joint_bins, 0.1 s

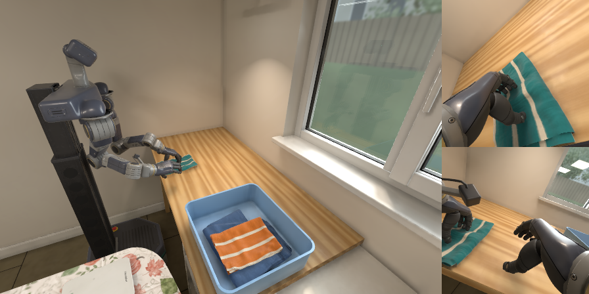R joints 70 -36 -17 127 55 -77 -61, 356 -190 892, 40 38 -83, 90 0 43, 71, tips 15 4 125, 21 89 125, 4 90 125, -13 90 122, -27 88 110. L joints 0 7 -50 103 -25 -85 53, 399 3 817, 2 0 -100, -100 -9 -2, 63, tips 14 -11 124, 21 -87 126, 4 -90 125, -13 -87 122, -28 -88 109. Torso joints 593. Base. Camera 213 -1161 1542, 37 81 -46, 91 -42 0

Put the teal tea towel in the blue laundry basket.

128 128 128 128 128 128 128 187 128 128 128 128 128 128 128 128 128 128 128 128 128 128 128 128 126 128 129 127 127 128 148 128 128 128 128 130 128 128 129 128 128 130 128 128 130 128 128 128 128 128
